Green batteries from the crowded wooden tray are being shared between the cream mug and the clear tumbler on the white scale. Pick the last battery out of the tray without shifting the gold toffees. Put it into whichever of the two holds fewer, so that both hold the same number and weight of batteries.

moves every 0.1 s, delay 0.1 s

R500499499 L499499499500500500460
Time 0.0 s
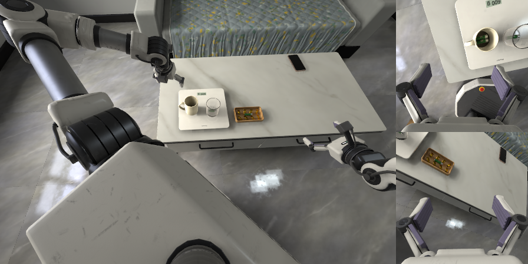C564 R609627311496561579582457537096e600517256 L470640380503596527598503478096e396559349

L496498500501501502460
L493497501501503505460
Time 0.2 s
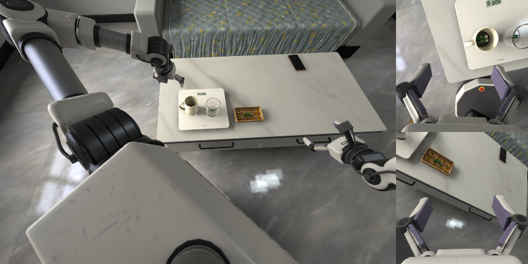C564 R609627311496561579582457537096e600517256 L469640380503596527598503478091e397558349

L491497503502505509460
L492496506503507511464
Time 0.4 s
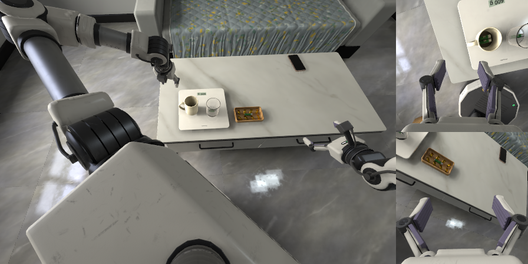C564 R609627311496561579582457537096e600517256 L468640381500596528597508475044e397557350

L498495509504510511500
L505494511504512510500
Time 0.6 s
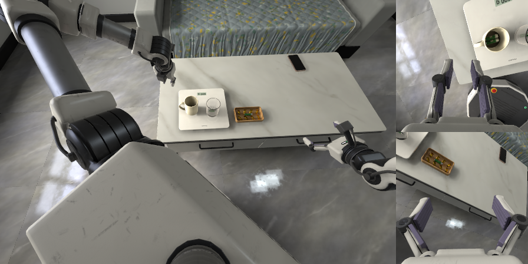C564 R609627311496561579582457537096e600517256 L467640383493595530594516470022e403548352

L515496511504515509500
L525498511503517507500
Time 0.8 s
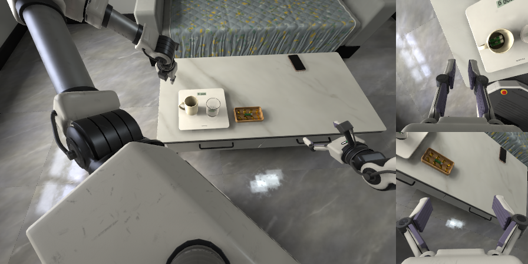C564 R609627311496561579582457537096e600517256 L468639385489593534590524462022e413538355

L536501511502519504500
L545505509500521501500
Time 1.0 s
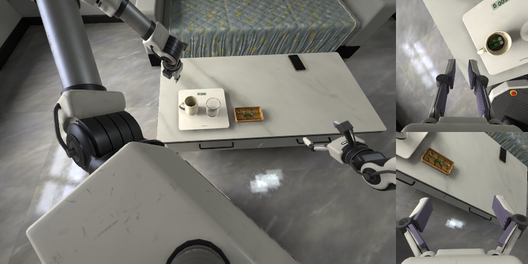C564 R609627311496561579582457537096e599517257 L474639388489592537583529452022e428529358

L553510505498522499500
L557514501496522498500
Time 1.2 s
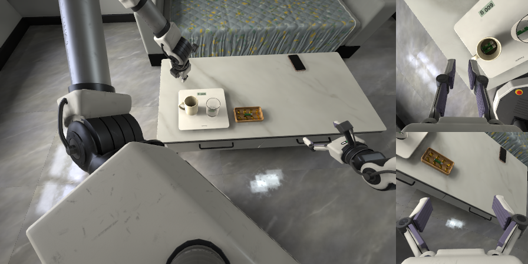C565 R609627311496561579582457537096e599517257 L484641390494592538574530440022e444523360

L559519497495521496500
L557522495494520495500
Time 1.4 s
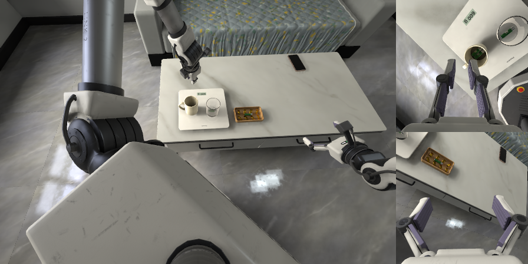C565 R609627311496561579582457537096e599517257 L496644390500593536564527428022e461521359

L556524493494519495500
L554526491494518495500
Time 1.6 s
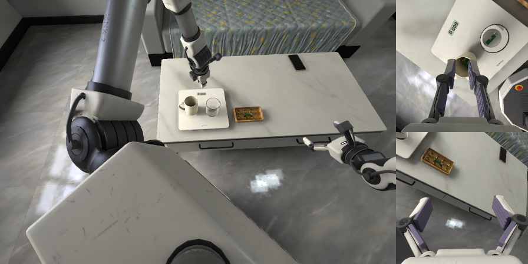C565 R609627311496561579582457537096e599517257 L508650389507595531554522419022e476523359

L553528490493516495500
L551530491493515495500
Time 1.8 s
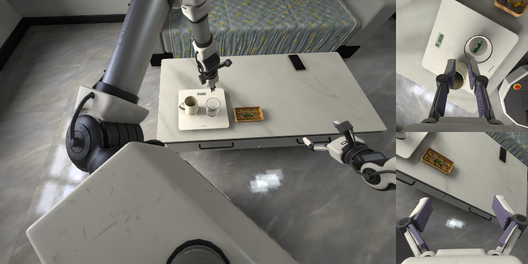C564 R609627311496561579582457537096e599517257 L519656386513596525544517412022e488528357

L550532492493515494500
L549533492494514494500
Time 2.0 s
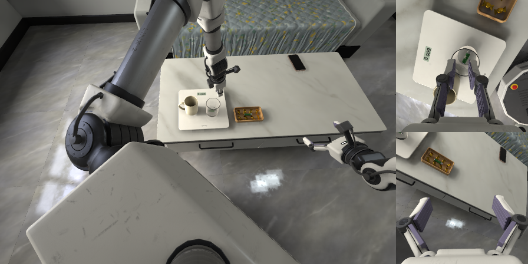C564 R609627311496561579582457537096e599517257 L530663384517597518534511407022e498534355

L548533494495513493500
L548534496496512493500
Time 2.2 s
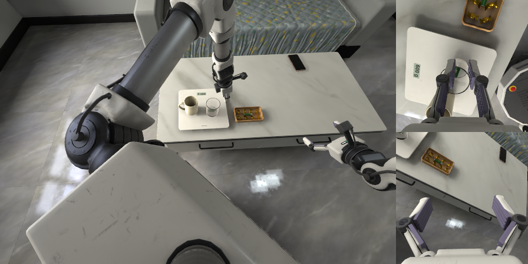C565 R608627311496561579582457537096e599517256 L540671382522597512525506403022e507542354

L547535498497510493500
L546535499498509492500
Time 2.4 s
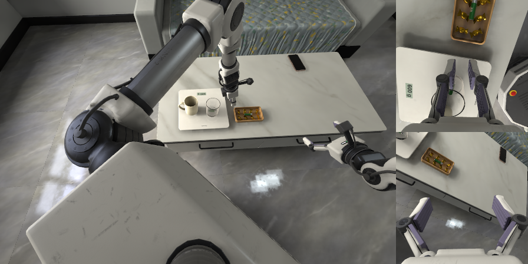C564 R608627311496561579582457537096e599517257 L550678381527596507517502401022e513552352

L542531501499508492500
L535525503500506492500
